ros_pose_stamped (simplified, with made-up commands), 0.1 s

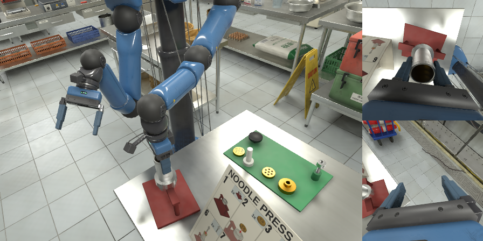R 482 -448 336, 68 -40 -62, -21 -91 35, 94. L 586 -223 199, 0 0 -100, -98 -19 0, 52. Base. Camera 1092 -248 780, -76 15 -63, 27 96 -9
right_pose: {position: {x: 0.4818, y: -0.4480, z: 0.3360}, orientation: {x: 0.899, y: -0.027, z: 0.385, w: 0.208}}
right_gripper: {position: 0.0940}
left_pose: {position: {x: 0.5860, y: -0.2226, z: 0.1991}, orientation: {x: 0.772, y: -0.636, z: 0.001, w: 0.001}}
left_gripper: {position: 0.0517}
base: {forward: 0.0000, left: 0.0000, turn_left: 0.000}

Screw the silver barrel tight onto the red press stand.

right_pose: {position: {x: 0.4817, y: -0.4481, z: 0.3361}, orientation: {x: 0.899, y: -0.027, z: 0.385, w: 0.208}}
left_pose: {position: {x: 0.5851, y: -0.2219, z: 0.1987}, orientation: {x: 0.601, y: -0.799, z: 0.004, w: -0.001}}
left_gripper: {position: 0.0419}
base: {forward: 0.0000, left: 0.0002, turn_left: 0.000}
